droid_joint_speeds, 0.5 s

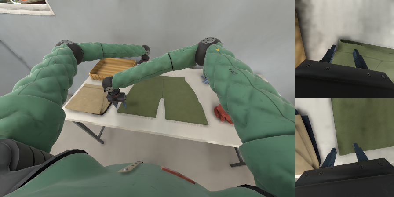R joints 91 -4 -109 104 86 -75 103, 510 280 838, 1 -6 -100, 9 -99 6, 55. L joints 87 31 -103 76 92 -73 44, 931 170 838, 0 -5 -100, 0 -100 5, 55. Torso joints 665. Base. Head 10 50. Camera 141 18 1419, 63 11 -77, 17 -98 0

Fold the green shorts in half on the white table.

[-0.05, -0.01, -0.05, -0.02, -0.06, 0.03, 0.01, 0.50, -0.04, -0.01, -0.02, -0.02, -0.02, 0.05, 0.00, 0.50, 0.007, 0.000, 0.000, 0.000, 0.00, 0.00]
